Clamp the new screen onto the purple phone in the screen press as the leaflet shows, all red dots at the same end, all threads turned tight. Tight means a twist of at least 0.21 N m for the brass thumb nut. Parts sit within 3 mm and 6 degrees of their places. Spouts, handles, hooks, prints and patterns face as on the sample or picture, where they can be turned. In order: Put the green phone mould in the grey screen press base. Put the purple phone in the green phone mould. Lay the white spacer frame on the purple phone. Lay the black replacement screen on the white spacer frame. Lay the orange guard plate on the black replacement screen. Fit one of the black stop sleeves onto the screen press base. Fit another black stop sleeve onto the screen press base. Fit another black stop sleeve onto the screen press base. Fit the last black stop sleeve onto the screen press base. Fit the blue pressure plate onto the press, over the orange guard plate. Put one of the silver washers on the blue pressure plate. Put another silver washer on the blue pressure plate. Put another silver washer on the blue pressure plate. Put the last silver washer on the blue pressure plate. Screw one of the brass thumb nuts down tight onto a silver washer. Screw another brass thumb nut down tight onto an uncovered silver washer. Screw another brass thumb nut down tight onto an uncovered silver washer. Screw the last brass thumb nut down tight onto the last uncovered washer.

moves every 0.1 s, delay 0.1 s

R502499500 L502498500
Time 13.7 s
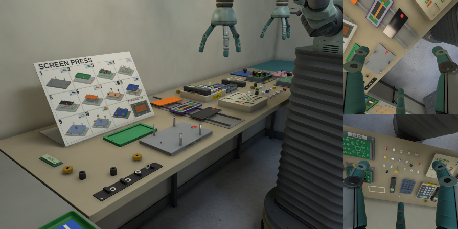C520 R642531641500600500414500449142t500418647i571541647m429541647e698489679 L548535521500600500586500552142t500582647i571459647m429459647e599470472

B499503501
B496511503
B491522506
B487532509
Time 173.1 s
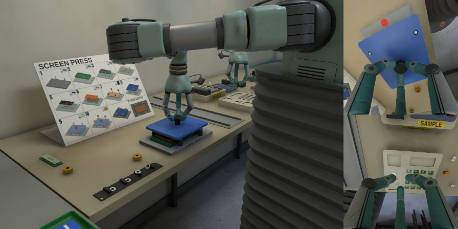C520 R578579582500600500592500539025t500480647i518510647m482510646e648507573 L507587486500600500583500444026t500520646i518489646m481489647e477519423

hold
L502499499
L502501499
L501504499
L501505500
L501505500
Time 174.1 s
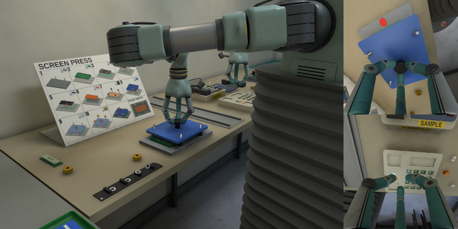C520 R578579582500600500592500539025t500480647i518510647m482510646e648507573 L507591486500600500583500444026t500520646i518489647m481489647e477521423

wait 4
L501498499
hold
hold
L501499499t500492497i490506495m511507495
Lt500501500i499500500m501500500
Lt500502500i501499500m499499500
Lt500502500i502499500m498499500
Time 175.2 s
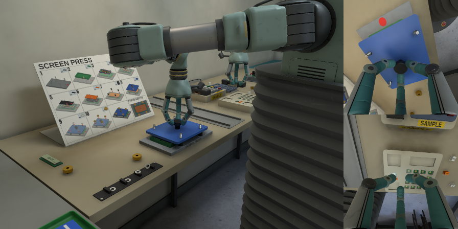C520 R578579582500600500592500539025t500480647i518510647m482510646e648507573 L507591486500600500583500444029t500522647i519488647m480488647e477521423

Lt500503500i503498500m497499500
Lt500507500i506497500m494497500
Lm495497500
Lm497498500
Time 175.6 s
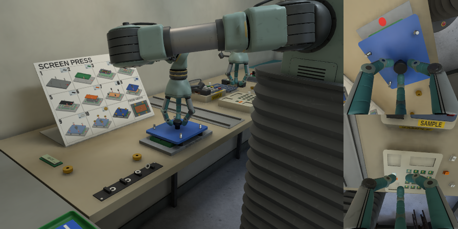C520 R578579582500600500592500539025t500480647i518510647m482510646e648507573 L507591486500600500583500444038t500527647i523486647m476486647e477521423

Lm500499499
hold
L501495500
L501487500
L501481500
L501478499
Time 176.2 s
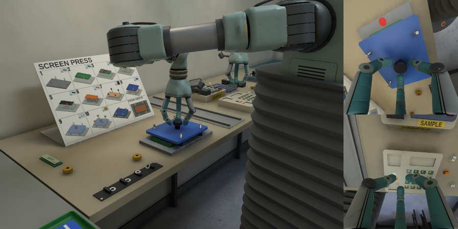C520 R578579582500600500592500539025t500480647i518510647m482510646e648507573 L507590486500600500583500444043t500529647i525485647m475485646e477520423

L501481499
L501487499
hold
hold
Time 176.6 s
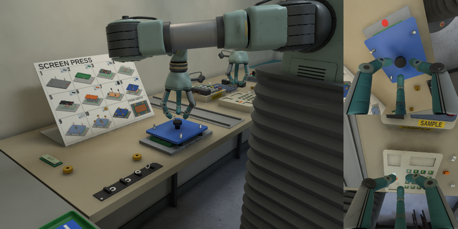C520 R578579582500600500592500539025t500480647i518510647m482510646e648507573 L507584486500600500583500444043t500529647i525485647m475485646e477517423

hold
hold
Lt500503501i502499500m497499501
Lt500516504i513493503m487493504
Lt500534504i529483504m471483504
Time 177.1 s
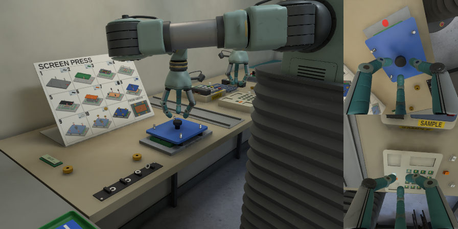C520 R578579582500600500592500539025t500480647i518510647m482510646e648507573 L507584486500600500583500444046t500531647i527484647m473484647e477517423

Lt500541500i538478500m462478500
Lt500536496i533481496m467481496
Lt500520496
Lt500509497
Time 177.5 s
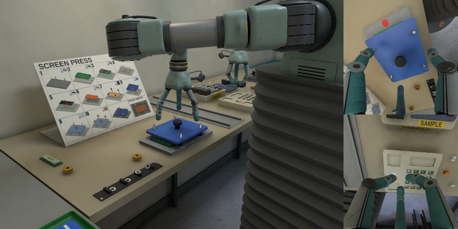C520 R578579582500600500592500539025t500480647i518510647m482510646e648507573 L507584486500600500583500444138t500577648i566462649m434462649e477517423

Lt500503499
hold
L501498499500499500500t500497500i498501500m502501500
L496498492500494500500t500487500i491506500m509506500
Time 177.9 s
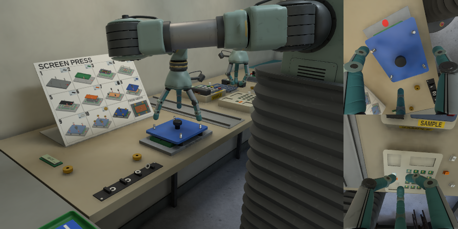C520 R578579582500600500592500539025t500480647i518510647m482510646e648507573 L507584486500600500583500444142t500582647i571459647m429459647e477517423

L491498482500487500500i490506500m510506500
L482498467499476500500t500490499i491505499m509505499
L475498454499467500500t500494499i491505499m509505499
L469498445499460499500t500495500i490505500m509506500
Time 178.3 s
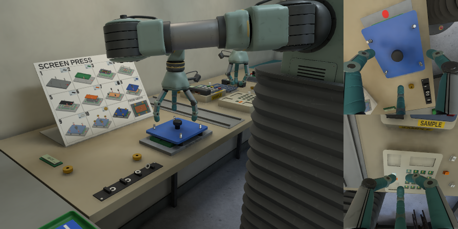C520 R578579582500600500592501539025t500480647i518510647m482510646e648507573 L502584478500600500592500462117t500567646i558467647m443467647e476517413

L467499440499456499500t500495500i490506500m510506500
L465499438499454499500t500494500i489506500m511506500
L465499437498454500500t500492500i490506500m510506500
L465498438498454500500t500492500i490506500m510506500
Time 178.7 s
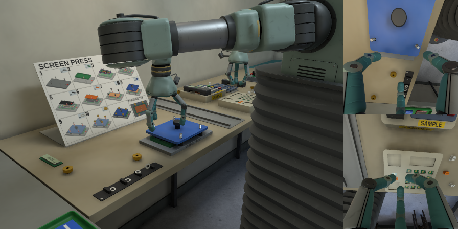C520 R578579582500600500592500539025t500480647i518510647m482510646e648507573 L491584459502600499600498510093t500559646i545474647m455474647e480516390

L465498438497454500500t500492500i490506495m510506495
L465498438498454500500t500492500i490506492m510506492
L466498437497454500500t500491500i489507487m511506487
L465498437497454500500t500489496i496503494m504502494
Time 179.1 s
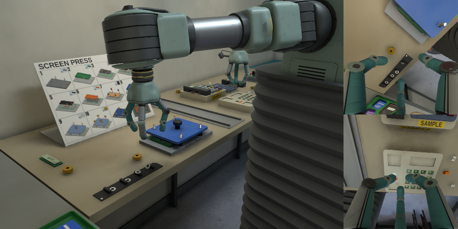C520 R578579582500600500592500539025t500480647i518510647m482510646e648507573 L481584442503600498586499551069t500550646i533481640m467481641e486513376

L466498438497454501500t500488492i496502494m504502494
L466503439497455501500t500488489
L467509440497456501500t500490492i498501498m502501498
L471523448498462501500t500494500i494503497m506503497
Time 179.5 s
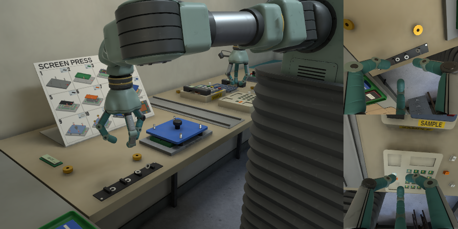C520 R578579582500600500592500539025t500480647i518510647m482510646e648507573 L468585421504600497545501589049t500533636i527484633m472484633e496508361

L477536459498470501500t500502502i499500500m501500500
L486541473498480501500t500500496i501499500m499500500
L493538485t500499497i498501499m502502499
L498526494t500499497i502499500m499499500
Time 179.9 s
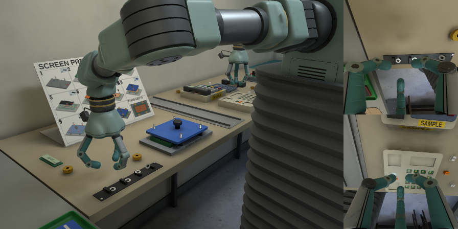C520 R578579582500600500592500539025t500480647i518510647m482510646e647507573 L462596410505600496520503598045t500532634i526485632m474485632e496508360

hold
L501504499t500500499i502499501
hold
hold
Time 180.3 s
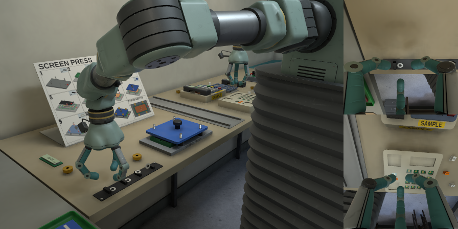C520 R578579582500600500592500539025t500480647i518510647m482510646e648507573 L462600410505600496519504598047t500532633i527484632m474484632e496509361

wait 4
L501498501
hold
hold
hold
L501506499
L500514499501500500500
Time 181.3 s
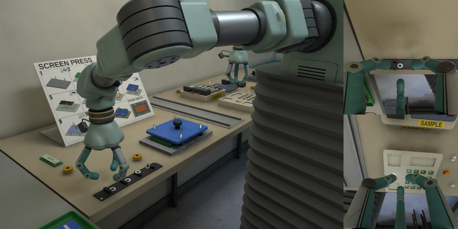C520 R578579582500600500592500539025t500480647i518510647m482510646e648507573 L462600410505600496519504598047t500532633i527484632m473484632e495509361

L501519498
L501518499
L501515499
L501512499
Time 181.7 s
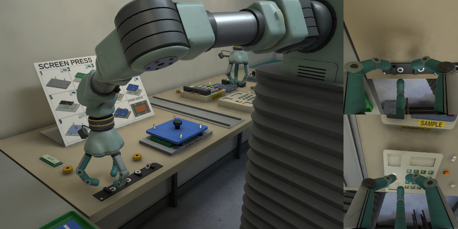C520 R578579582500600500592500539025t500480647i518510647m482510646e648507573 L461606409505600496519503598047t500532633i527484632m473484632e494510363

L501507500
hold
hold
hold
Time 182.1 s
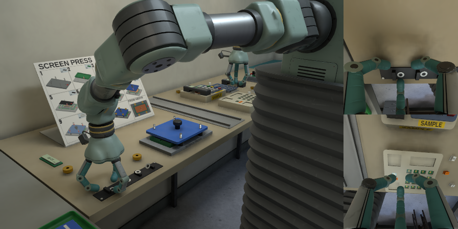C520 R578579582500600500592500539025t500480647i518510647m482510646e648507573 L461609409505600496519503598047t500532633i527484632m473484632e494511363

hold
L500499501499500500500t500496499i496503500m503503500
L499499502499500499500
L498499503i496503500m504502501
L498498503499500499500t500494500i496502500m504502500
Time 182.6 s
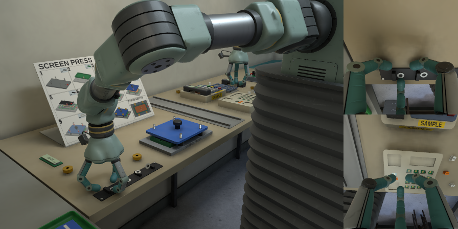C520 R578579582500600500592500539025t500480647i518510647m482510646e648507573 L461609410505600496519503598039t500528632i523487632m476486632e493511364

L499498502499500499500i496502500m504502500
L499499502499500499500i496502500m504502500
L499499501499500499500t500497500i496502500m504502500
L500498501499500499500t500497500i496502500m504502500
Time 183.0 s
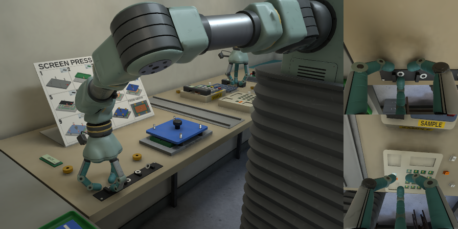C520 R578579582500600500592500539025t500480647i518510647m482510646e648507573 L460609410507600494519504598029t500523632i519489632m481489632e492512366

Lt500497500i496502500m504502500
Lt500497500i496503500m504502500
Lt500496500i496503500m504502500
Lt500496500i496503500m504502500
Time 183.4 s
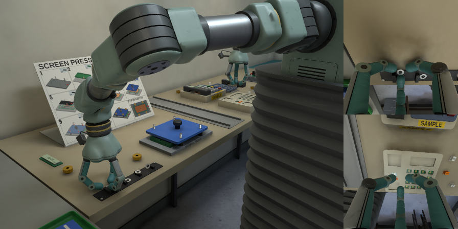C520 R578579582500600500592500539025t500480647i518510647m482510646e648507573 L460609411507600494519505598020t500519632i515491632m485491632e492512366

Lt500496500i496502500m504503500
Lt500496500i496502500m504503500
Lt500496500i496502500m504503500
L501498500t500498500i498501500m500500501
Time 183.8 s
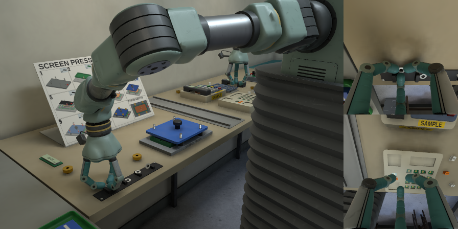C520 R578579582500600500592500539025t500480647i518510647m482510646e648507573 L460609411507600494519505598011t500515633i511494633m489493632e492512366

L501494500t500499499i497501498m502501498
L501487500t500498498i495503496m505503496
L501474500
L502461500i496502497m504502497
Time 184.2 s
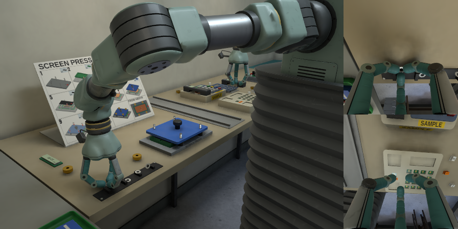C520 R578579582500600500592500539025t500480647i518510647m482510646e648507573 L460606411507600494519505598009t500514633i510494632m489494632e492511365

L504448505t500498498i498502498m502501498
L508442512m501501499
L515447529i499503498
L521459543501500501500i498503498m502501499
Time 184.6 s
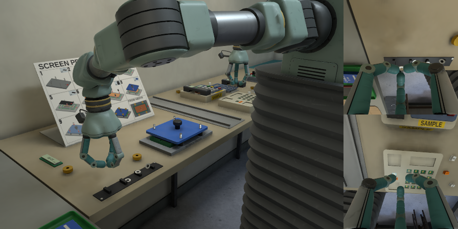C520 R578579582500600500592500539025t500480647i518510647m482510646e648507573 L462590414507600494519505598010t500515632i510494632m490494632e495508362

L527475557
L530486563501500502500
L532494566t500498499i499503498m501501499
L532496566501500502500
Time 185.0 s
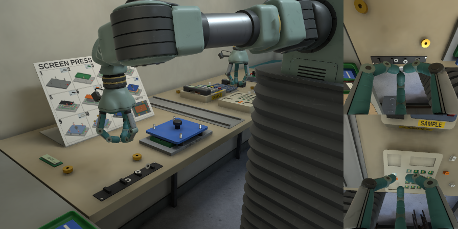C520 R578579582500600500592500539025t500480647i518510647m482510646e647507573 L469584430506600495519504598009t500515632i510494632m490494632e491510367

L532498566502500501500e474511550
L532498566502500501500e475508556
L532498567502500501500e477508560
L532498567502500502500
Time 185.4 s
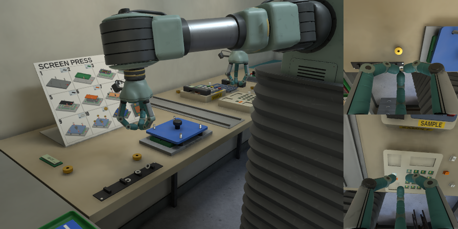C520 R578579582500600500592500539025t500480647i518510647m482510646e648507573 L479584451504600496519503598010t500515632i510494632m490494631e484514381

L532498567
L532498566501500502500
L532498566501500502500
L532498566502500502500
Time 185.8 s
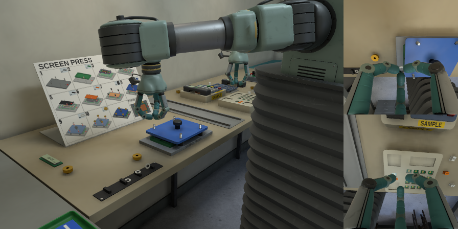C520 R578579582500600500592500539025t500480647i518510647m482510646e648507573 L488583472503600498518502598010t500515632i510494632m490494631e478517401

L532498567
L532500566502500501500
L530505563502500501500
L527512556
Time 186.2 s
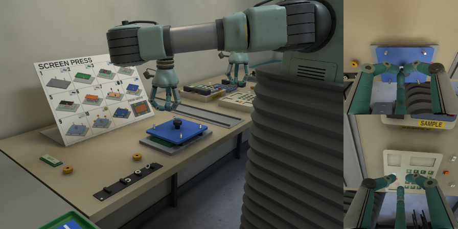C520 R578579582500600500592500539025t500480647i518510647m482510646e648507573 L499584496501600499518501598010t500515632i510494632m490494631e478521429

L520520540501500501500
L513523524
L506519510
hold
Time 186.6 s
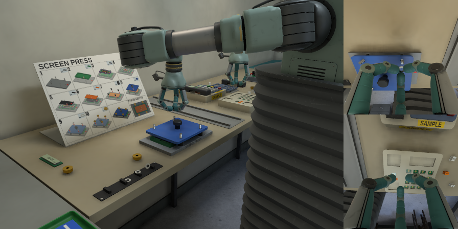C520 R578579582500600500592501539025t500480647i518510647m482510646e648507573 L504590506500600500518500598010t500515632i510494632m490494631e480524439

hold
L501500499
hold
hold
Li499504498m501500500
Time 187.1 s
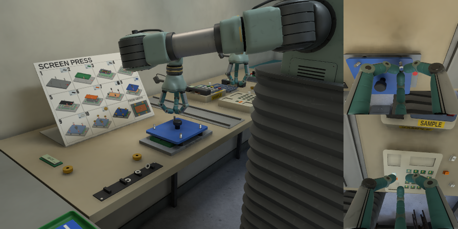C520 R578579582500600500592500539025t500480647i518510647m482510646e648507573 L504592507500600500518500598010t500515632i510494632m490494631e481526440

hold
L500499498
Li499503499m499500500
hold
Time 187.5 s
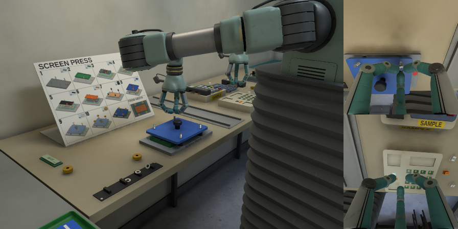C520 R578579582500600500592500539025t500480647i518510647m482510646e648507573 L504592506500600500518500598010t500515632i510494632m490494632e481526440

Lm501501499
hold
hold
L501504497
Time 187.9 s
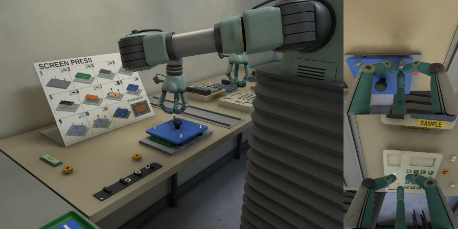C520 R578579582500600500592500539025t500480647i518510647m482510646e648507573 L504592506500600500518500598010t500515632i510494632m490494631e481526440

L501509496500500501500
L501511496
L501510498
hold
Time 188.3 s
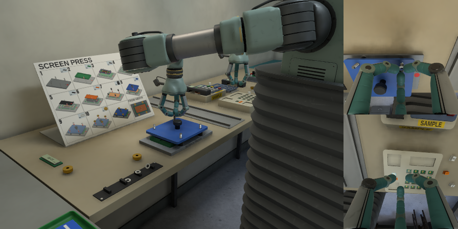C520 R578579582500600500592500539025t500480647i518510647m482510646e648507573 L504594505500600500518500598010t500515632i510494632m490494631e481528439

hold
hold
L501496499t500497499i498504498m502501499
L501491499t500497498i497505497m503502498
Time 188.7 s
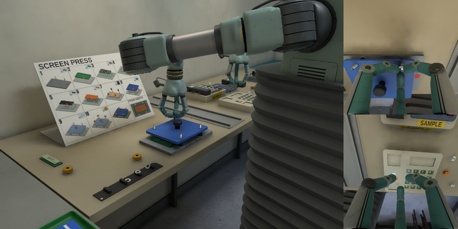C520 R578579582500600500592501539025t500480647i518510647m482510646e648507573 L504595506499600500518500598010t500515632i510494633m490494631e481528439

L501490499
Lt500498499i498503498m501501499
hold
hold
